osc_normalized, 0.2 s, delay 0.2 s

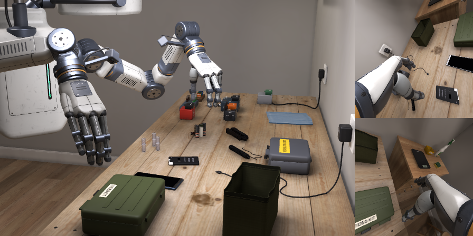R 531 13 213, 0 0 -100, 100 0 0, 96, tips 15 -12 123, 21 106 124, 4 106 125, -13 107 122, -28 104 102. L 291 448 212, 0 0 -100, -100 -4 0, 80, tips 15 1 124, 24 -92 125, 6 -96 125, -10 -40 66, -21 -40 60. Camera 1313 -270 504, -82 50 -27, 52 85 0

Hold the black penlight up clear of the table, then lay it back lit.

[0.000, 0.000, 0.000, 0.000, 0.000, 0.000, -1.00, 0.000, 0.000, 0.000, 0.000, 0.000, 0.000, 0.000, 0.000, 0.000, 0.000, 0.000, 0.000, 0.000, 0.000, 0.000, -0.014, 0.079, -0.016, -0.002, -0.001, 0.224, -0.34, -0.001, -0.021, -0.001, 0.000, 0.008, -0.001, 0.000, 0.000, 0.000, 0.000, 0.000, 0.000, 0.000, 0.000, 0.000]
